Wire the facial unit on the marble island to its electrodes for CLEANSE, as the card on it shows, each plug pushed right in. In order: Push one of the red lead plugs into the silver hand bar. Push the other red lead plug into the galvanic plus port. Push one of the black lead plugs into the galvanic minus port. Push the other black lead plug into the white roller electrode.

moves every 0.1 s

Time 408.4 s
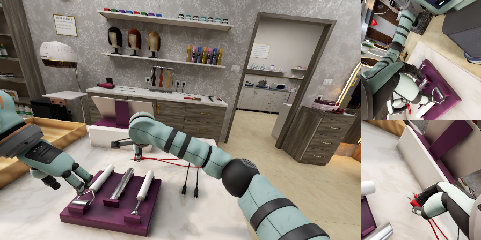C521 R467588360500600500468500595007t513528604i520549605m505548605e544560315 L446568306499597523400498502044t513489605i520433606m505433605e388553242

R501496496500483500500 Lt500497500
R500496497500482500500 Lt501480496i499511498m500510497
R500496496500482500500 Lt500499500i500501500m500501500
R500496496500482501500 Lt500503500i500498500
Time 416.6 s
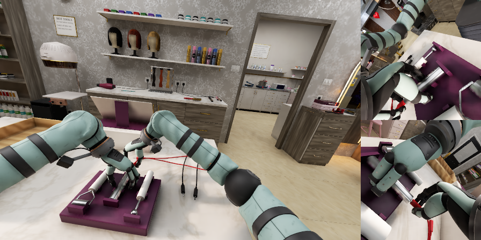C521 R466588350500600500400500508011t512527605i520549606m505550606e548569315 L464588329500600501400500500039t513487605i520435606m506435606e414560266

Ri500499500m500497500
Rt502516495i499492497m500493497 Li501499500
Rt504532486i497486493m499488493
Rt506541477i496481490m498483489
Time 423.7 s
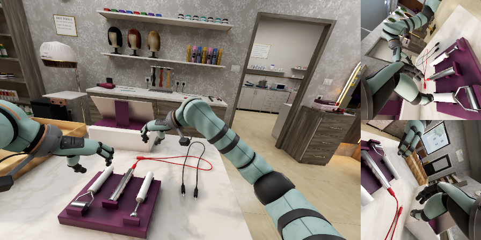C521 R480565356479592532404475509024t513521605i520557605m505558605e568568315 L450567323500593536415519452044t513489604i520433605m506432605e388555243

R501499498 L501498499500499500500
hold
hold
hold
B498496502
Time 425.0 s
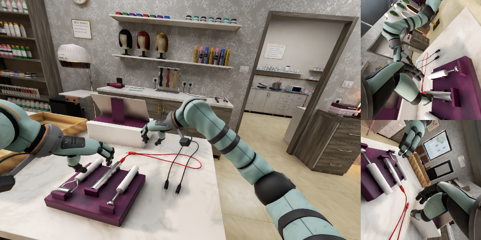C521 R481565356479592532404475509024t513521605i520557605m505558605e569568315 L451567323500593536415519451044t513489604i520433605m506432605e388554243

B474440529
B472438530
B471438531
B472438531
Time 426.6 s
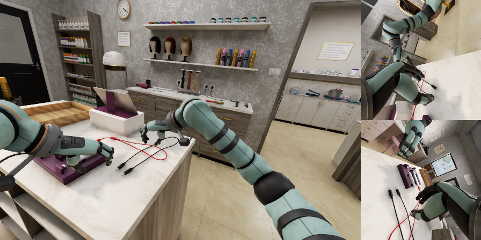C521 R480565356479592532404475509024t513521605i520557605m505558605e567568315 L450567323500593536415519451044t513489604i520433605m506432605e387555243

B503494503
B505488507
B507483510
B510478512
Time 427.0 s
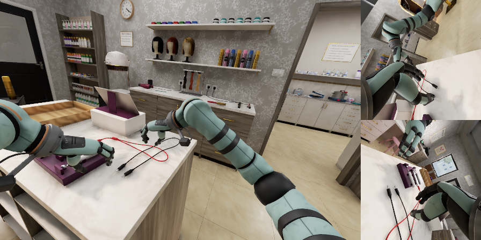C521 R481565356479592532404475509024t513521605i520557605m505558605e569568315 L451567323500593536415519451044t513489604i520433605m506432605e388555244

B512473514
B514469517
B516465520
B518461523
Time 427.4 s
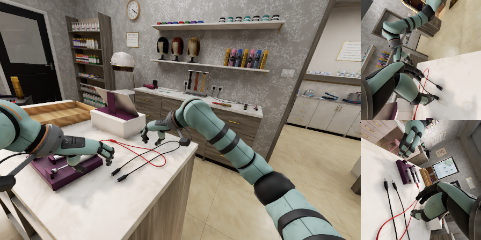C521 R481565356479592532404475509024t513521605i520557605m505558605e569568315 L451567323500593536415519451044t513489604i520433605m506432605e388555243

B520457525
B521453526
B523450528
B525447530
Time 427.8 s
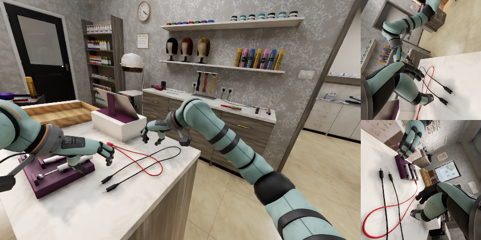C521 R481565356479592532404475509024t513521605i520557605m505558605e568568315 L451567323500593536415519451044t513489604i520433605m506432605e388555243

B526444532
B527441534
B528440535
B529438535
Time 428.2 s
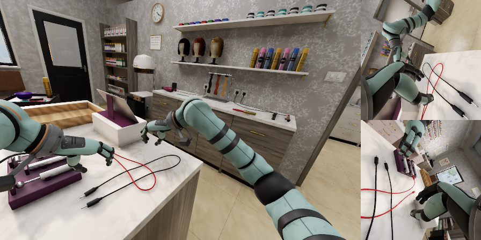C521 R481565356479592532404475509024t513521605i520557605m505558605e568568315 L451567323500593536415519451044t513489604i520433605m506432605e388555243

B530436536
B531435537
B531434537
B530434537
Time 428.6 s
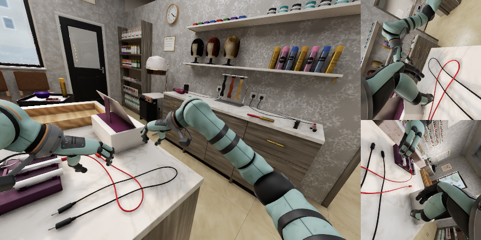C521 R480565356479592532404475509024t513521605i520557605m505558605e568568315 L451567323500593536415519451044t513489604i520433605m506432605e388555243

B531434538
B531435538
B530436537
B529437536
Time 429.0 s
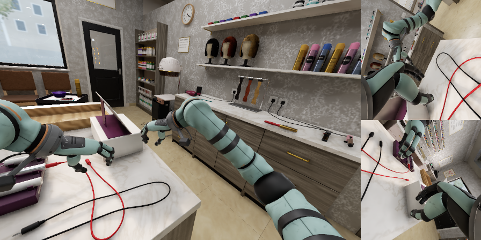C521 R480565356479592532404475509024t513521605i520557605m505558605e568568315 L451567323500593536415519451044t513489604i520433605m506432605e387555243

B529438535
B528440534
B527442533
B526444531
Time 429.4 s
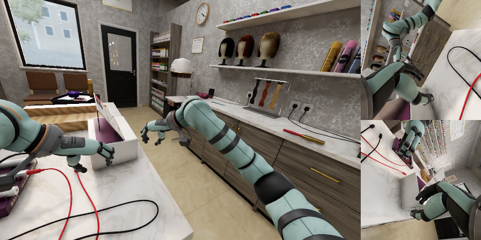C521 R480565356479592532404475509024t513521605i520557605m505558605e568568315 L451567323500593536415519451044t513489604i520433605m506432605e387554243

B525447530
B523451528
B521454526
B519457524
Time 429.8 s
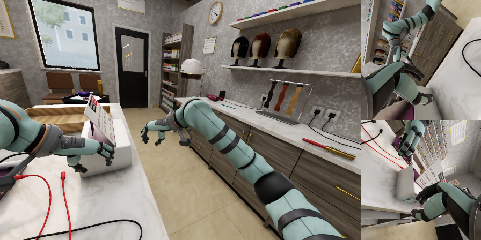C522 R481565356479592532404475509024t513521605i520557605m505558605e568568315 L451567323500593536415519451044t513489604i520433605m506432605e387554243

B517462522
B516466520
B514470517
B512474515
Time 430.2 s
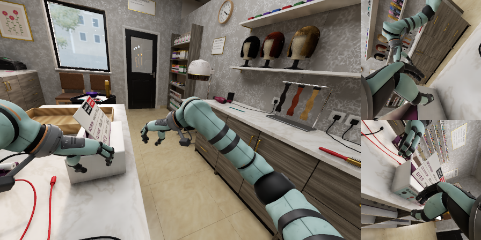C521 R481565356479592532404475509024t513521605i520557605m505558605e568568315 L451567323500593536415519451044t513489604i520433605m506432605e387554243

B509479512
B507484509
B505489506
B503493504
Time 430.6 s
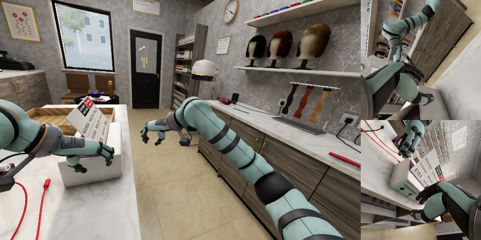C522 R481565355479592532404475509024t513521605i520557605m505558605e568568314 L451567322500593536415519451044t513489604i520433605m506432605e387554242

hold
hold
hold
L495500496499499500500t500495500i500504500m499504500
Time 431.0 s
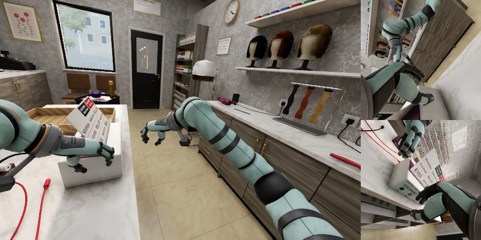C521 R481565356479592532404475509024t513521605i520557605m505558605e569568315 L451567323500593536415519451044t513489604i520433605m506432605e388554243

L489502494497498500500i500505500m499505500
L480504491495497500500t500495500i500505500m500505500
L471506487493497500500t500496500i500505500m500505500
L462508485493497501500t500496500i500505500m500505500
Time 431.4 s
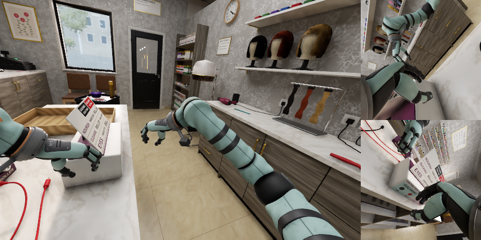C521 R481565356479592532404475509024t513521605i520557605m505558605e568568315 L442570319499596529417515446033t513484604i520438605m505438605e384554237

L457509486493497502500m500504500
L455510489494498502500t500497500
L454511494496500502500t501490498i500506499m500505498
L456510499497502502500t500499500i500501500m500501500
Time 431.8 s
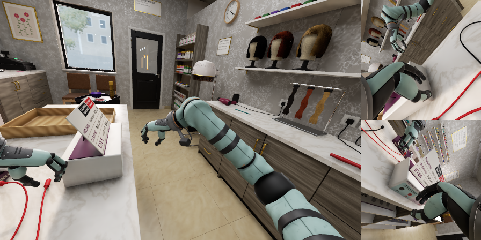C521 R481565356479592532404475509024t513521605i520557605m505558605e569568315 L422575314496598521418509443023t513479604i520443605m505443605e379555228

L459510505497502502500t500493499i500504499m500504499
L468509514494503501500t499503501i500498500m500498501
L477507522491503500500
L486505528490503499500
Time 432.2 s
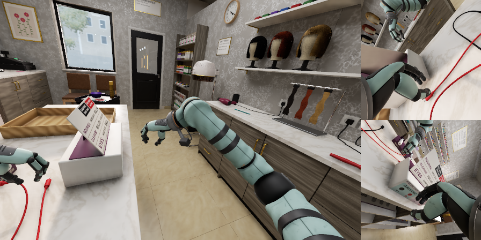C521 R481565356479592532404475509024t513521605i520557605m505558605e569568315 L407579320497599513415504447021t513477604i520444605m505443605e382557235

L494503529490503498500
L499501522493502499500
L501500514495501500500
hold
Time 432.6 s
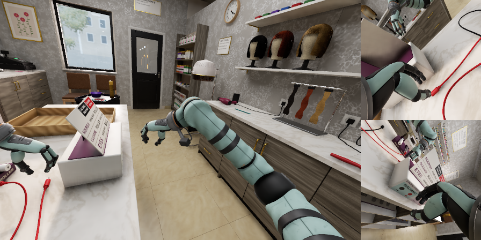C522 R481565356479592532404475509024t513521605i520557605m505558605e569568315 L404581329500600500414500450023t513479604i520443605m505442605e393554249

L502498500
hold
L501498499
L501499499
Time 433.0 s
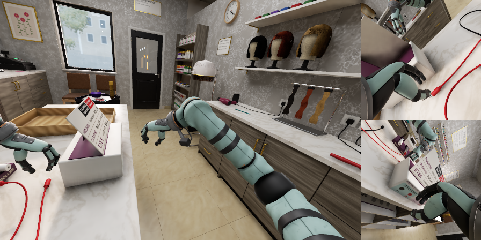C521 R481565356479592532404475509024t513521605i520557605m505558605e569568315 L405581330500600500414500449023t513479604i520443605m505442605e394554250

L502505499
L503511498
L503519497
L503525497500499499500
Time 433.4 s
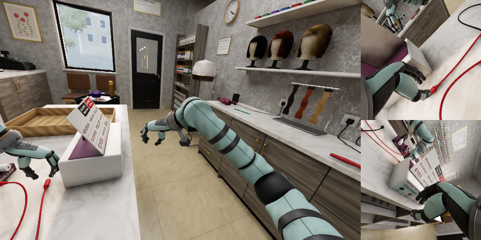C521 R481565356479592532404475509024t513521605i520557605m505558605e569568315 L405588330500600500414500449023t513479604i520443605m505442605e393557249

L503523497
L502517498
L501511498
L502506498
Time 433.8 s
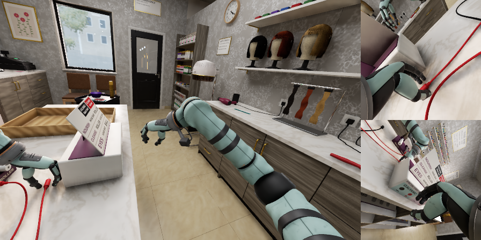C521 R481565356479592532404475509024t513521605i520557605m505558605e569568315 L406596329500600500414500449023t513479604i520443605m505442605e392562248

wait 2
L501499499
hold
Lt500497500i500501500m500502500
Lt500495500i500503500m500505500
hold
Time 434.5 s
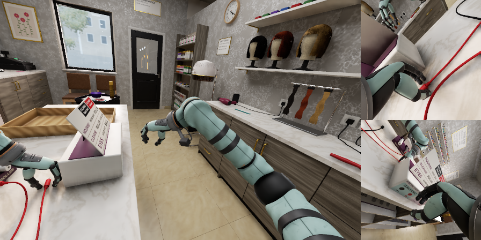C521 R481565356479592532404475509024t513521605i520557605m505558605e569568315 L406596329500600500414500449021t512478605i520444605m505445605e392563248

Lt500495500i500504500m500505500
Lt500495500i500504500m500505500
Lt500495500m500505500
Lt500494500i500504500m500505500
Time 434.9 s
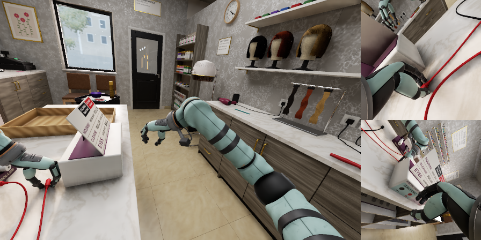C521 R481565356479592532404475509024t513521605i520557605m505558605e569568315 L406596329500600500414500449012t512474605i520448605m505450605e392563248

Lt500497500m500501500
Lt500499499i500504500
Li500504500m500499499
Li500504500
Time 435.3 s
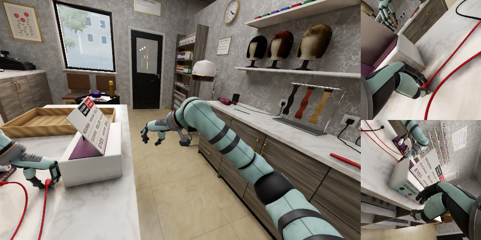C521 R481565356479592532404475509024t513521605i520557605m505558605e569568315 L406596329500600500414500449010t512474605i520452605m505451606e392563248

Lt501493499i500501500m500503499
Lt502481494i499506497m499509497
Lt503471488i498511495m499513494
Lt504469485i497513493m499514492
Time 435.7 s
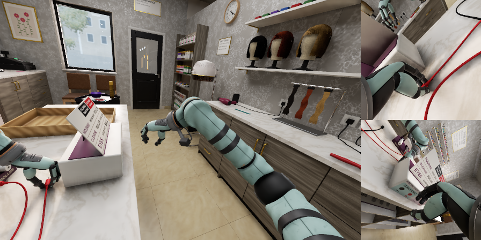C521 R481565356479592532404475509024t513521605i520557605m505558605e569568315 L406596329500600500414500449006t513471604i520453605m505452605e392563248

Li497514494m499515492
Li497513494
Lt504470485
hold
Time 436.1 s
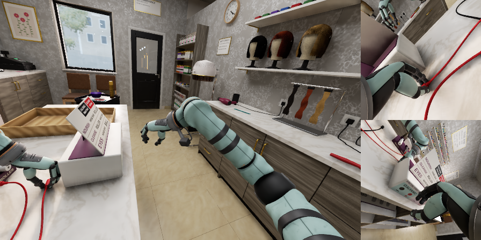C521 R481565356479592532404475509024t513521605i520557605m505558605e569568315 L406596329500600500414500449005t513471604i522455604m509452605e392563248

Lt505470485
Lm496511495
hold
Lt504470485
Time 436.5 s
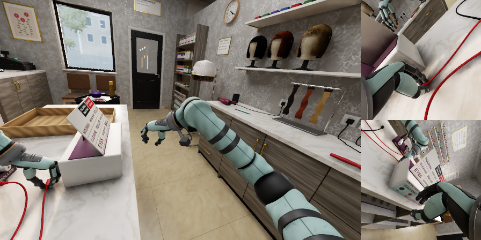C521 R481565356479592532404475509024t513521605i520557605m505558605e569568315 L406596329500600500414500449005t513471604i522454605m506451606e392563248

Lm498512494
hold
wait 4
R501498497499500499500t500495500i500505500m500505500 L501496497
R502498495498500499500t500492500i500508500m500507500 L502492495
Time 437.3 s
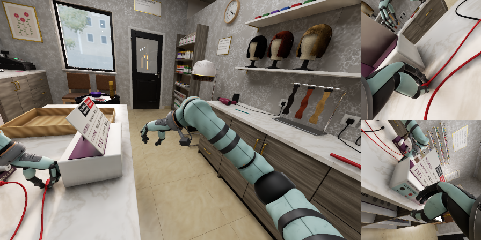C521 R481565355480593531403476509028t512519605i520560605m505560605e569568315 L406595329500600500414500449005t513470604i522454605m506451606e392563248

R504497492497500498500t500493500 L504487490501498500500
R505497489495500497500 L507483485503496501500e486493483
R506496486493501496500 L509482479504493501500
R507495484493501495500m500501500 L511483474505490501500
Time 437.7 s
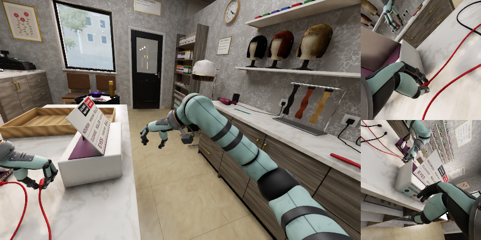C521 R483565350485596523402482512039t512514605i520565605m505565605e570565315 L409589322498600505419501442005t513470604i522454605m506451606e385560239

R507496483493500496500 L513485473506487501500
R508496482494499496500 L516487474507485501500
R510496480496497497500 L519490479506485501500
R510496478497496498500 L522492486505484501500
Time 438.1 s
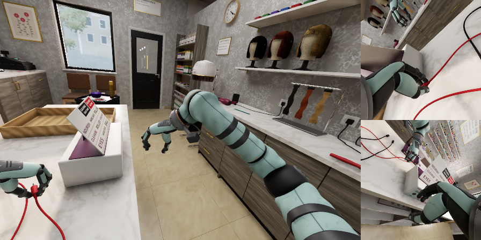C521 R487563342489598516401488510039t512513605i520565605m505565605e573561315 L416584313494599513434506425005t513470604i522454605m506451606e378556224

R511496478498495498500 L525495493504484501500
R512496477499495499500 L526497498503484501500
R511496476501494500500 L527497501503484501500
R511496477502494500500 L528497502503484501500
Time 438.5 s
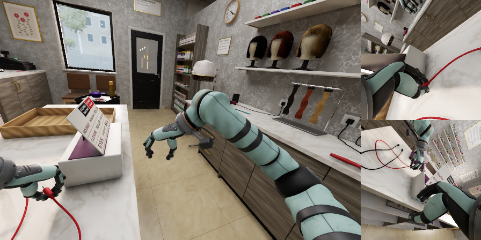C521 R491562332489598516401489502039t512513605i520565605m505565605e579560313 L428583312488598516454509411005t513470604i522454605m506451606e378553225

R510496477502493500500 L528497501503483502500
R510496478503493501500 L527497501503483502500
R509496481503493502500 L524497501503485501500
R507497484503494501500 L520498501503488501500
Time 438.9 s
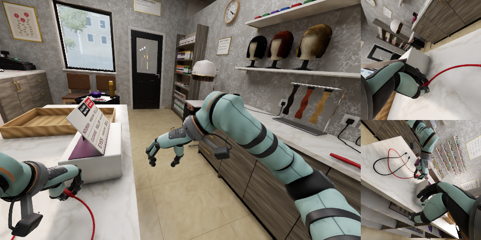C521 R495561323486597519401487491039t512513605i520565605m505565605e584560311 L438583313481597517476512404005t513470604i522454605m506451606e383550235

R505498489502496500500 L515498500502491501500
R503497492501497501500 L509497500501494500500
L504498499501497500500
R500499498
